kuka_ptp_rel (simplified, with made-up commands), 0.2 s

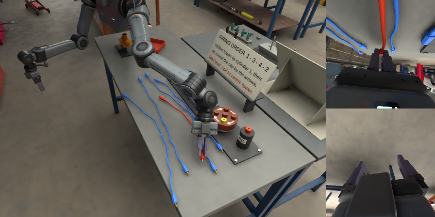R joints 26 -3 -6 73 2 -100 5, 576 -188 673, 0 0 -100, 0 -100 0, 94. L joints 67 49 96 48 48 -51 -120, 298 955 843, 54 48 -69, -67 74 -1, 14. Torso joints 299. Base. Camera 745 1220 1553, -49 -54 -69, -74 67 0

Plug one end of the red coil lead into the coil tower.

L: PTP_REL {A1 3.65, A2 -0.11, A3 -2.89, A4 2.20, A5 3.56, A6 0.69, A7 3.68}
L: GRIP(0.1)
